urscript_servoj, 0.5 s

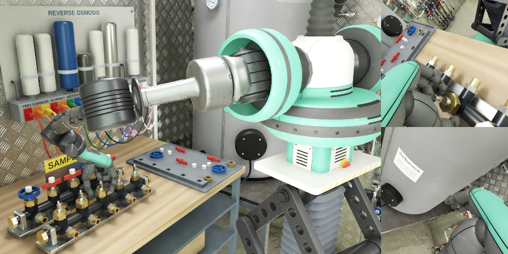R joints 66 118 -15 137 106 -94 58, 264 -355 486, -1 0 -100, 88 -48 -1, 96, tips 15 -12 123, 21 106 124, 4 106 125, -13 107 122, -28 104 102. L joints 69 75 -90 76 127 -75 -110, 388 421 88, 0 1 -100, 14 99 1, 29, tips 15 -16 124, 15 -77 125, 6 -43 74, -10 -40 66, -21 -39 59. Torso joints 335. Base. Camera -505 753 597, 77 -56 -32, -58 -81 1
servoj([1.1514, 2.0590, -0.2635, 2.3889, 1.8488, -1.6400, 1.0125]) # right
rq_move(0) # right
set_thumb([0.015, -0.012, 0.123]) # right
set_index([0.021, 0.106, 0.124]) # right
set_middle([0.004, 0.106, 0.125]) # right
set_ring([-0.013, 0.107, 0.122]) # right
set_little([-0.028, 0.104, 0.102]) # right
servoj([1.1968, 1.3119, -1.5649, 1.3246, 2.2212, -1.3168, -1.9192]) # left
rq_move(178) # left
set_thumb([0.015, -0.016, 0.124]) # left
set_index([0.015, -0.077, 0.125]) # left
set_middle([0.006, -0.043, 0.074]) # left
set_ring([-0.010, -0.040, 0.066]) # left
set_little([-0.021, -0.039, 0.059]) # left
set_torso([0.335])
set_base([0.000, 0.000, 0.0000])

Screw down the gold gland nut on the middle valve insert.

servoj([1.1489, 2.0578, -0.2622, 2.3885, 1.8474, -1.6399, 1.0132]) # right
servoj([1.0577, 1.6289, -1.5517, 1.7715, 2.0803, -0.5404, -0.9443]) # left
rq_move(177) # left
set_thumb([0.015, -0.017, 0.124]) # left
set_middle([0.006, -0.044, 0.074]) # left
set_ring([-0.010, -0.040, 0.065]) # left
set_base([0.000, 0.000, -0.0003])
